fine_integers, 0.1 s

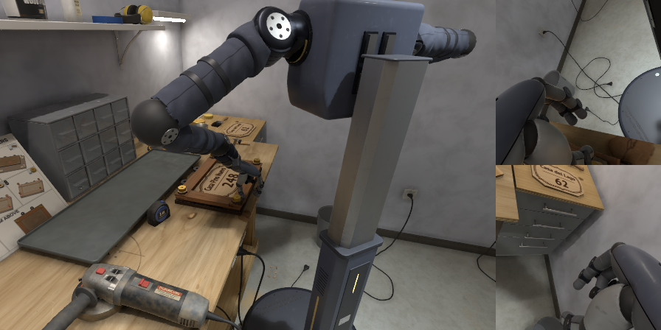R 453 -431 247, 0 0 -100, 98 19 0, 18, tips 15 24 125, 15 69 126, 6 44 74, -9 40 66, -21 39 60. L 171 203 68, -1 0 -100, 1 100 0, 33, tips 13 -26 123, 23 -74 126, 6 -74 125, -10 -40 66, -22 -39 59. Base. Camera -552 575 586, 80 -40 -45, -43 -90 4
45297,-43138,24661,-19933,-24259,-31,1751,1522,2410,12454,1537,6946,12565,595,4375,7431,-947,3974,6562,-2128,3893,5986,17077,20306,6833,-123,-31325,23,3293,1270,-2604,12330,2333,-7392,12575,629,-7402,12549,-960,-3990,6581,-2156,-3946,5901,0,0,0

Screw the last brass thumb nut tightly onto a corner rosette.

45260,-43039,24717,-19938,-24266,-27,1766,1503,2451,12457,1504,6890,12555,589,4391,7458,-951,3970,6564,-2085,3896,5911,16214,21868,6726,-90,-31311,-8,3798,1873,-2055,12429,2332,-7410,12577,625,-7424,12549,-962,-3982,6580,-2138,-3945,5875,1,1,1
